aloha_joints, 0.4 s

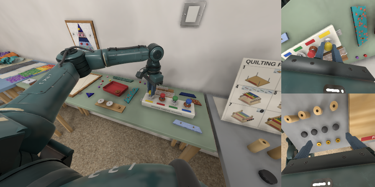R joints 25 115 -22 112 112 -86 11, 314 -475 141, 0 0 -100, 0 -100 0, 110. L joints 97 28 -91 85 96 -92 -165, 513 120 82, 0 0 -100, 66 75 0, 24. Torso joints 248. Base. Head 21 40. Camera 109 30 407, 72 27 -64, 35 -94 0
[1.688, 0.494, -1.594, 1.477, 1.671, -1.612, -2.875, 0.22, 0.428, 2.000, -0.382, 1.949, 1.962, -1.501, 0.194, 1.00, 0.248, 0.000, 0.000, 0.000, 0.359, 0.690]

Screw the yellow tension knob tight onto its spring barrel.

[1.720, 0.493, -1.640, 1.478, 1.700, -1.583, -2.061, 0.31, 0.429, 2.001, -0.383, 1.949, 1.962, -1.501, 0.193, 1.00, 0.248, 0.000, 0.000, 0.000, 0.359, 0.689]
